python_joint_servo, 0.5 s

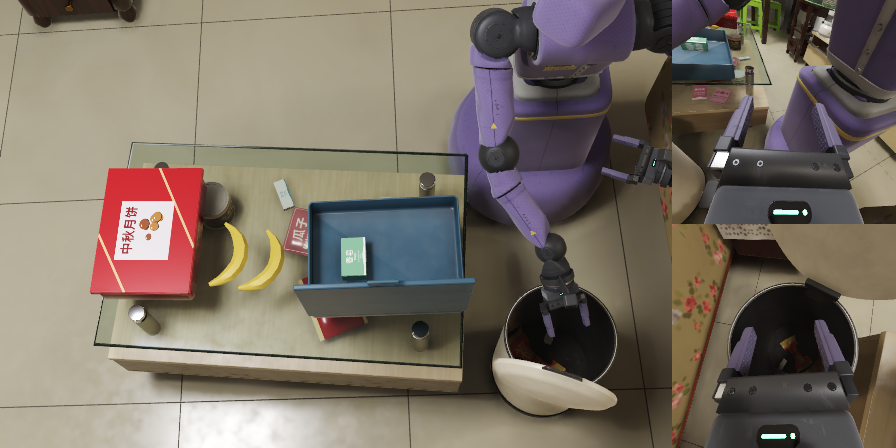R joints 71 5 -74 40 8 -23 -123, 606 -18 437, 76 22 -61, 28 -96 0, 68. L joints 24 46 -24 101 129 -88 89, 277 90 570, -40 -91 -7, -91 39 9, 68. Torso joints 25. Camera 1076 -371 2212, -38 -7 -92, 1 100 -8
right.servo_j([1.241, 0.087, -1.298, 0.697, 0.146, -0.399, -2.147])
right.gripper.move(0.068)
left.servo_j([0.415, 0.800, -0.414, 1.768, 2.249, -1.544, 1.554])
left.gripper.move(0.068)
torso.move(0.025)

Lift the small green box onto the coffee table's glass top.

right.servo_j([1.184, 0.507, -1.285, 1.330, 0.195, -0.624, -2.129])
